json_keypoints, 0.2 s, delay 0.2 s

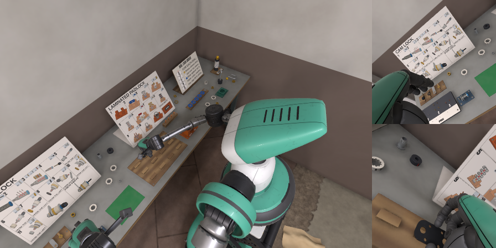R 583 60 66, 2 -1 -100, 100 -8 2, 15, tips 17 25 107, 18 66 108, 7 44 64, -10 41 58, -22 41 53. L 328 498 381, 0 0 -100, -100 0 0, 96, tips 15 12 123, 21 -106 124, 4 -106 125, -13 -107 122, -28 -104 102. Base. Camera 12 469 1127, 37 -52 -77, -82 -57 0
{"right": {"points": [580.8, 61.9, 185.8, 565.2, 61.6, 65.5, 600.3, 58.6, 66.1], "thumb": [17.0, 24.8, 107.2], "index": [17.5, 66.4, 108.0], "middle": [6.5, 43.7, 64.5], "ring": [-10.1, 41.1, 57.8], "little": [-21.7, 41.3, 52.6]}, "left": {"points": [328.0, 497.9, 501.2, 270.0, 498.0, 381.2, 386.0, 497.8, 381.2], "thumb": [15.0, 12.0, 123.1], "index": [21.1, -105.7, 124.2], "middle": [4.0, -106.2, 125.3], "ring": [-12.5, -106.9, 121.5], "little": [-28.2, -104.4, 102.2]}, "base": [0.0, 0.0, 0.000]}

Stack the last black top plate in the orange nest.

{"right": {"points": [556.7, -34.1, 185.8, 547.5, -34.7, 65.7, 567.9, -35.9, 65.9], "thumb": [17.0, 27.8, 105.4], "index": [18.3, 61.3, 106.1], "middle": [6.5, 44.5, 64.0], "ring": [-10.0, 42.6, 57.1], "little": [-21.2, 41.3, 52.5]}, "left": {"points": [327.7, 497.8, 501.2, 269.6, 498.0, 381.3, 385.6, 497.9, 381.2]}, "base": [-0.2, 0.1, 0.000]}
